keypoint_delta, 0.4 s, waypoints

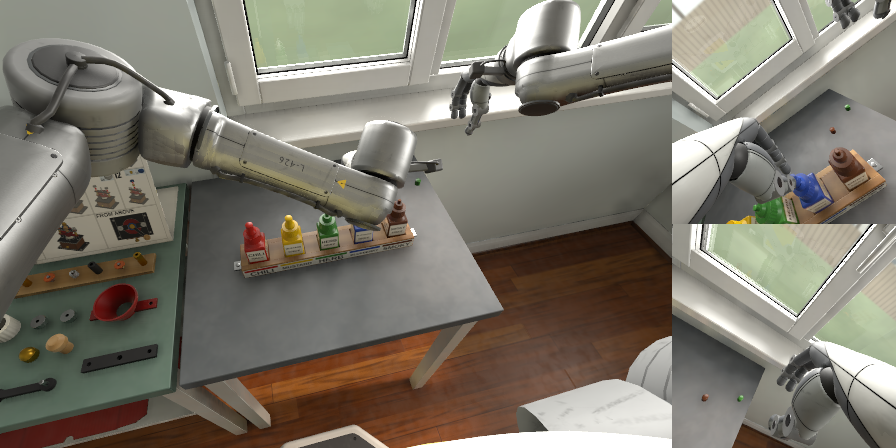R 269 405 605, 0 100 0, -11 0 99, 41, tips 14 22 134, 26 79 135, 7 80 135, -11 43 71. L 57 498 467, 0 100 0, 23 0 -97, 0, tips 17 -41 134, 17 -62 135, 7 -47 80, -11 -44 72. Base. Head -13 51. Camera 656, 0 78 63, 100 0 0

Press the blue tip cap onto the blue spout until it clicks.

R500500500501500495500500504t500500500i500500500m500500500r500500499 L500504500t501495500i501506500m500500500r500500500 B500500500
